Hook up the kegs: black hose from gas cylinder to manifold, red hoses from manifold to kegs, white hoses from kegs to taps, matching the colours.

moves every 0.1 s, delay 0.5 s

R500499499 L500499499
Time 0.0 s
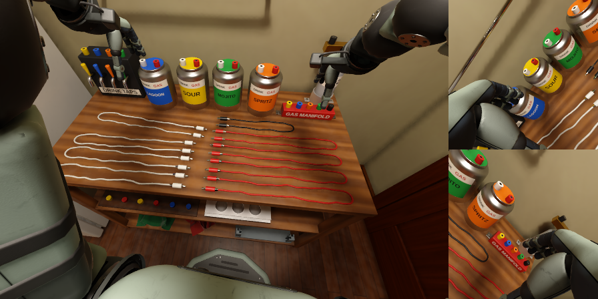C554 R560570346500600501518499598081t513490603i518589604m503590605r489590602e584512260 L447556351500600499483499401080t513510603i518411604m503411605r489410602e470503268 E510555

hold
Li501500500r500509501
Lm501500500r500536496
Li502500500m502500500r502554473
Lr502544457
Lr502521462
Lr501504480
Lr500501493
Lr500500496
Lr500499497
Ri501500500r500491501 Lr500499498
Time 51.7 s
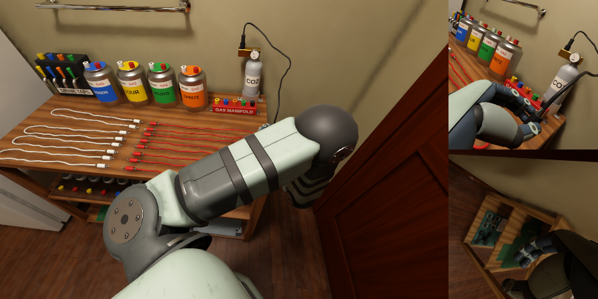C550 R600602150426566490547541422026t513520604i520558605m505559605r492534556e576511184 L541612369549523584585506448009t514471604i520449605m506450605r492463547e535548300 E552550

L477497550507495494500
L476498551507494494500
L477500549507495494500
L483509541506496495500
L489517532504497497500
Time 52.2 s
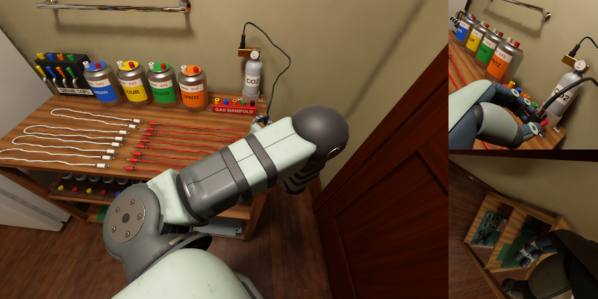C550 R600602150426566490547541422026t513520604i520558605m505559605r492534556e576511184 L536611382546515587588504453009t514472604i520449605m506450605r492463547e535552305 E552550

L496522520
L499519510
L500512503
hold
hold
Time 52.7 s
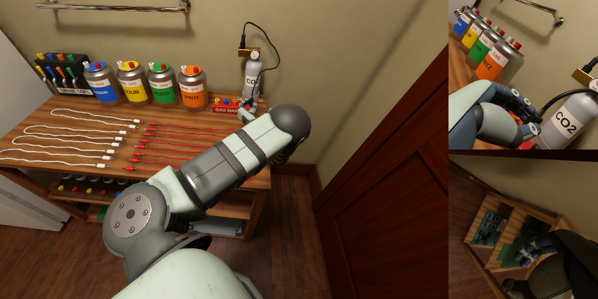C550 R600602150426566490547541422026t513520604i520558605m505559605r492534556e576511184 L525612407539500592592501461009t513472604i520449605m506450605r492463547e529563320 E552550

hold
hold
hold
L500499499
hold
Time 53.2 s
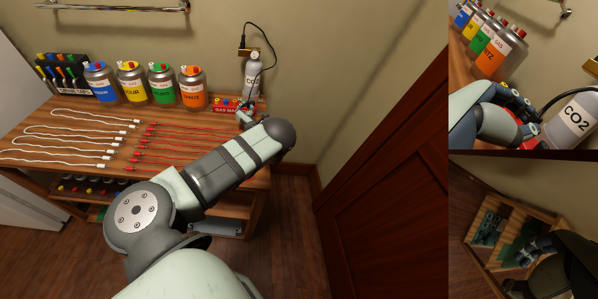C550 R600602150426566490547541422026t513520604i520558605m505559605r492534556e576511184 L525620413537498593593500463009t513472604i520449605m506450605r492463547e527573323 E552550

hold
L499500500
hold
hold
L502500509501500499500
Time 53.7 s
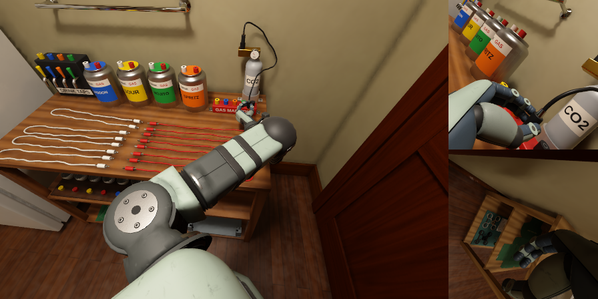C550 R600602150426566490547541422026t513520604i520558605m505559605r492534556e576511184 L525620413537499593593500463009t513472604i520449605m506450605r492463547e527573323 E552550

L505500519502500499500
L508501528503500500500
L510501532503500500500
L509501530502500500500
L508501524
L506500516501500500500
L504500510
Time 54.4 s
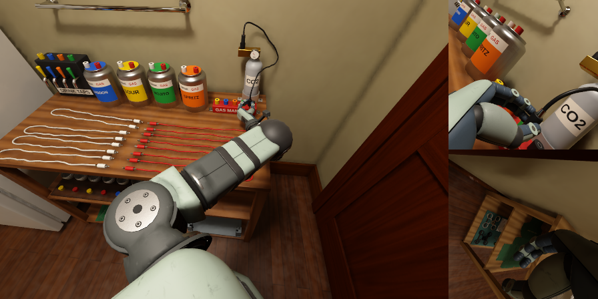C550 R600602150426566490547541422026t513520604i520558605m505559605r492534556e576511184 L527620418537496593593500463009t513472604i520449605m506450605r492463547e526576324 E552550

hold
L500499501500501500500
hold
hold
hold
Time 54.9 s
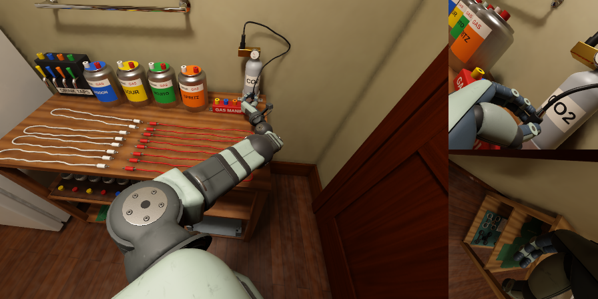C550 R600602150426566490547541422026t513520604i520558605m505559605r492534556e576511183 L531621431536494593593502464009t513472604i520450605m506450605r492463547e519592327 E552550

hold
L498499498
hold
hold
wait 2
L498501498
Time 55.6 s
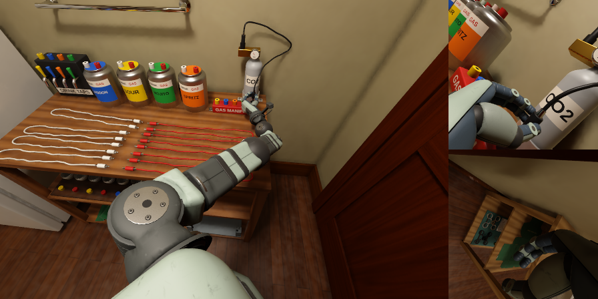C550 R600602150426566490547541422026t513520604i520558605m505559605r492534556e576511184 L532621432537494593593502463009t513472604i520450605m506450605r492463547e518595328 E552550

L498502498
L498503499
L499504499
L499505499
hold
Li498510496m498512494
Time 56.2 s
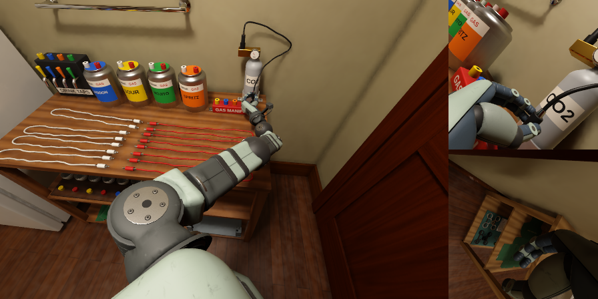C550 R600602150426566490547541422026t513520604i520558605m505559605r492534556e576511184 L531622432537494593593502463009t513472604i520450605m506450605r492463547e518594328 E552550

hold
hold
L498500500
L498496499
L499495498
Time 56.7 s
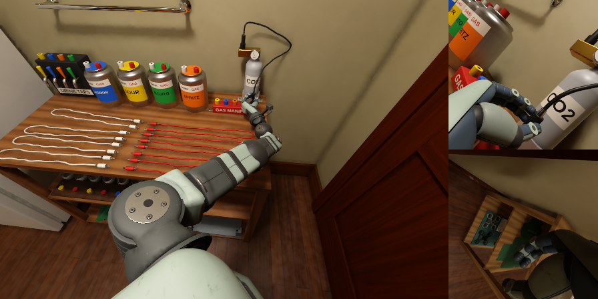C550 R600602150426566490547541422026t513520604i520558605m505559605r492534556e576511184 L532622432537493593593502463009t513472604i521450605m506449606r492463547e517597328 E552550

L499496496
L499499496
L499502498
L499504499
L498504499
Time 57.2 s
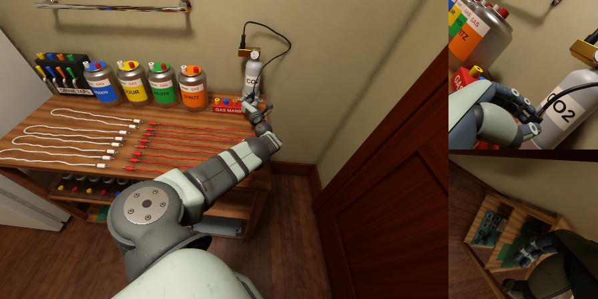C550 R600602150426566490547541422026t513520604i520558605m505559605r492534556e576511184 L531621432537494593593502463009t513472604i520449605m504450605r492463547e518594328 E552550

hold
hold
L499503500
Lt500478491i498511496m501511495
hold
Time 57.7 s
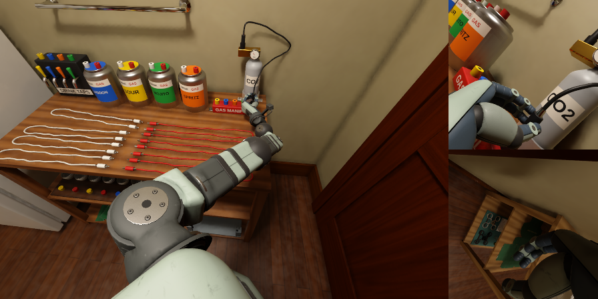C550 R600602150426566490547541422026t513520604i520558605m505559605r492534556e576511184 L532622431537493593593502463009t513472604i520449605m504450605r492463547e518594328 E552550

hold
L498499500
L498495500
L497495500
hold
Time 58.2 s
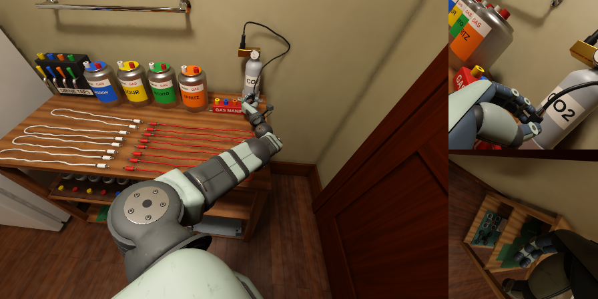C550 R600602150426566490547541422026t513520604i520558605m505559605r492534556e576511184 L532622431537493593593502463009t514472604i520449605m505450605r492463547e518595328 E552550

L497500499
L498503499
L498505499
L499504499
hold
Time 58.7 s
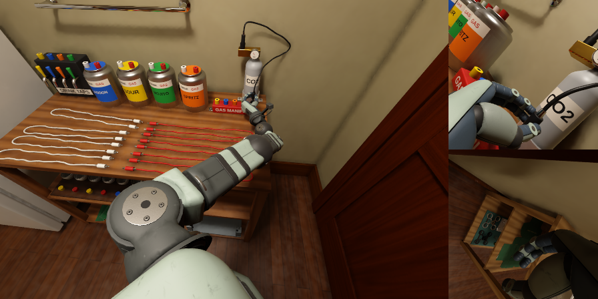C550 R600602150426566490547541422026t513520604i520558605m505559605r492534556e576511184 L531621431537494593593502463009t512472604i520450605m506450605r492463547e519592328 E552550

hold
L498503500
hold
hold
L498499500
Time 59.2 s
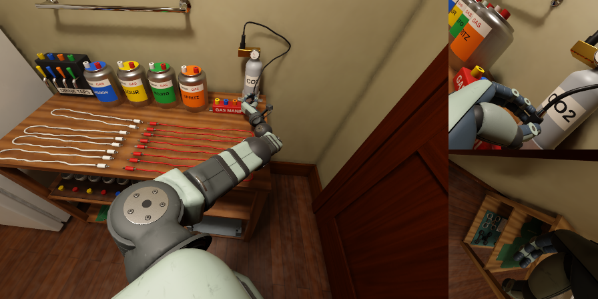C550 R600602150426566490547541422026t513520604i520558605m505559605r492534556e576511184 L531622431537493593593502463009t513472604i521450605m506449605r492463547e518594328 E552550

L498496500
L500495500
L501496500
L501500500
L499503499
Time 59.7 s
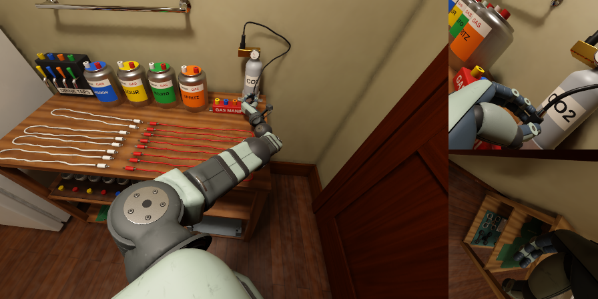C550 R600602150426566490547541422026t513520604i520558605m505559605r492534556e576511184 L531622431537493593593502463009t513472604i521450605m506449605r492463547e518595328 E552550

L498504499
L498504499
hold
hold
hold
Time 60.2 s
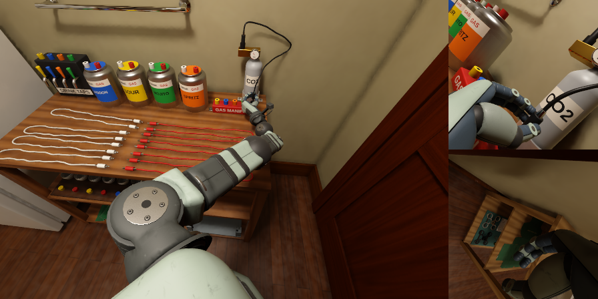C550 R600602150426566490547541422026t513520604i520558605m505559605r492534556e576511184 L532621431537494593593502463009t512472604i520450605m506449605r492463547e518593328 E552550

L498498499
L496493496
L493492488499500500500
L491494480499500500500
L489497475498500500500
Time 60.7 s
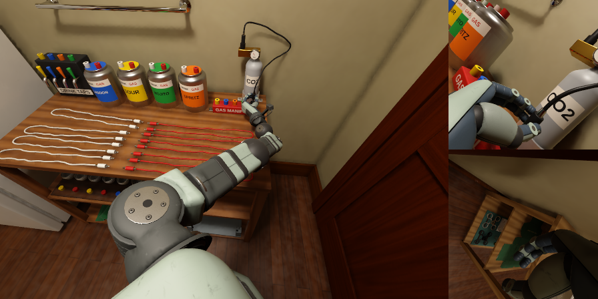C550 R600602150426566490547541422026t513520604i520558605m505559605r492534556e576511184 L532622432537493593593502463009t513472604i521450605m506449605r492463547e518596328 E552550

L488499474498499500500
L489499476498499500500
L490500480
L492500484499500500500
L494500488
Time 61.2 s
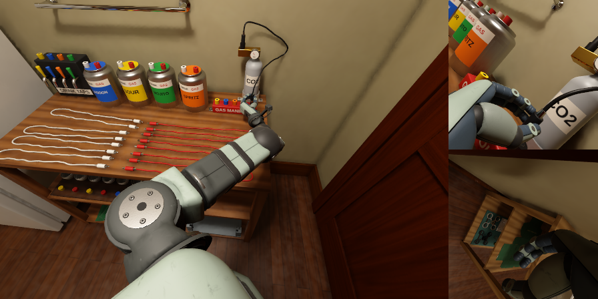C550 R600602150426566490547541422026t513520604i520558605m505559605r492534556e576511184 L529620426537495593593502463009t512472604i520450605m506449605r492463547e522585327 E552550

L497499493499500500500
hold
L499500500
hold
hold
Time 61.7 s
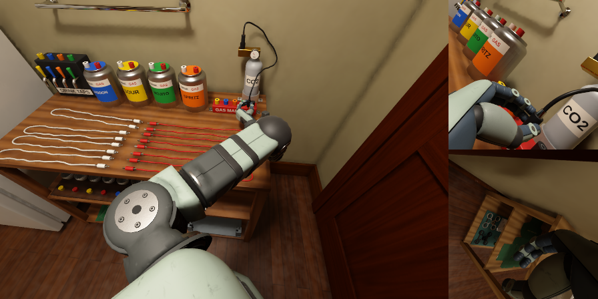C550 R600602150426566490547541422026t513520604i520558605m505559605r492534556e576511184 L525620415537498593593501463009t512472604i520450605m506449605r492463547e525574325 E552550

hold
hold
L499500501t503477491m499512494
hold
hold
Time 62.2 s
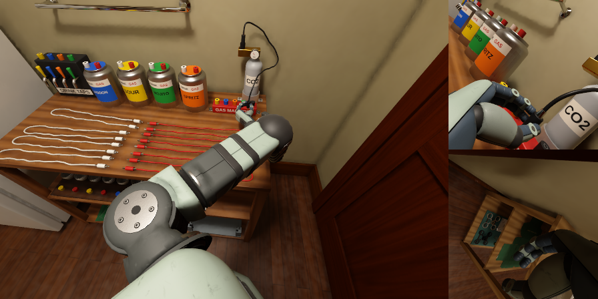C550 R600602150426566490547541422026t513520604i520558605m505559605r492534556e576511184 L524620414537499593593501463009t512472604i520450605m506449605r492463547e526573325 E552550

hold
hold
hold
hold
L502499508501500500500
L506500518501500499500
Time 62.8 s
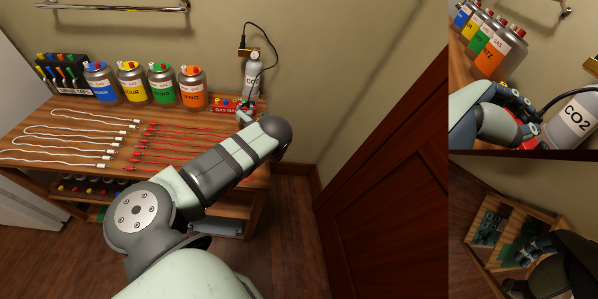C550 R600602150426566490547541422026t513520604i520558605m505559605r492534556e576511184 L524620414537499593593501463009t513472605i520450605m505450605r492463547e525573325 E552550

L509501527501500499500
L511501531502500498500
L509501529
L508501523
L506500516500501500500
L504500509
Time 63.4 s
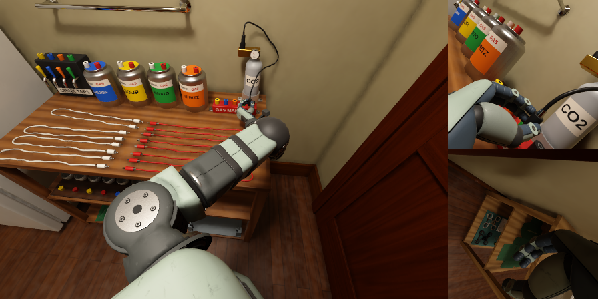C550 R600602150426566490547541422026t513520604i520558605m505559605r492534556e576511184 L526620419537498593593500463009t513472605i520450605m505450605r492463547e525576326 E552550

L501499504
hold
hold
hold
hold
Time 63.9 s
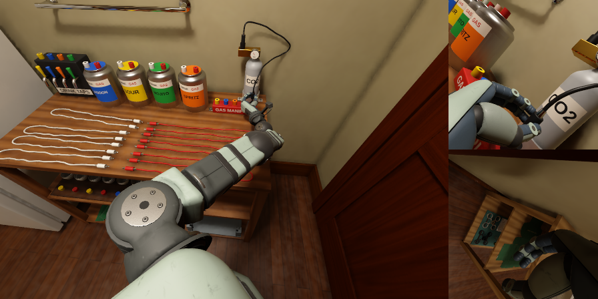C550 R600602150426566490547541422026t513520604i520558605m505559605r492534556e576511183 L531621432537496593593500463009t513472605i520450605m505450605r492463547e519589328 E552550

hold
L499498498
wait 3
L499501500
L499502501
L498503501
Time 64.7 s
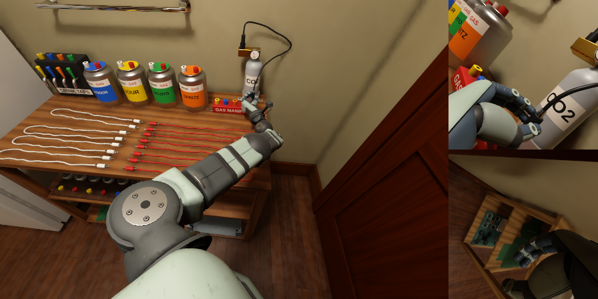C550 R600602150426566490547541422026t513520604i520558605m505559605r492534556e576511184 L531621432537496593593500463009t513472605i520450605m505450605r492463547e518591329 E552550

L498503500
L499504499
L499506499
hold
hold
